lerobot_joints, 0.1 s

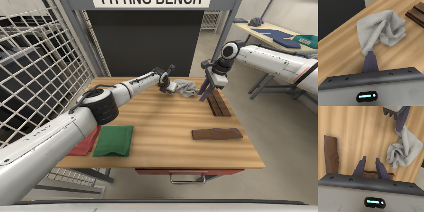R joints 89 39 -91 73 94 -80 -58, 585 -239 958, 8 14 -99, 100 1 8, 37. L joints 74 -11 -85 27 72 -45 7, 708 -83 881, 48 -31 -82, -55 -84 0, 0. Torso joints 406. Base. Head 0 49. Camera 148 0 1372, 66 0 -75, 0 -100 0
{"right_j1.pos": 88.6, "right_j2.pos": 39.4, "right_j3.pos": -90.7, "right_j4.pos": 72.6, "right_j5.pos": 93.7, "right_j6.pos": -79.8, "right_j7.pos": -58.0, "right_grip.pos": 29, "left_j1.pos": 74.4, "left_j2.pos": -10.8, "left_j3.pos": -85.0, "left_j4.pos": 26.6, "left_j5.pos": 72.0, "left_j6.pos": -45.1, "left_j7.pos": 6.7, "left_grip.pos": 0, "t1.pos": 405.6, "forward.pos": 0.0, "left.pos": 0.0, "turn_left.pos": 0.0, "pan.pos": 0.0, "tilt.pos": 48.7}

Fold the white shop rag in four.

{"right_j1.pos": 88.5, "right_j2.pos": 39.4, "right_j3.pos": -90.7, "right_j4.pos": 72.5, "right_j5.pos": 93.7, "right_j6.pos": -79.8, "right_j7.pos": -58.1, "right_grip.pos": 29, "left_j1.pos": 74.0, "left_j2.pos": -11.3, "left_j3.pos": -84.9, "left_j4.pos": 25.5, "left_j5.pos": 72.0, "left_j6.pos": -44.5, "left_j7.pos": 6.2, "left_grip.pos": 0, "t1.pos": 405.6, "forward.pos": -0.1, "left.pos": 0.0, "turn_left.pos": 0.0, "pan.pos": 0.0, "tilt.pos": 48.6}
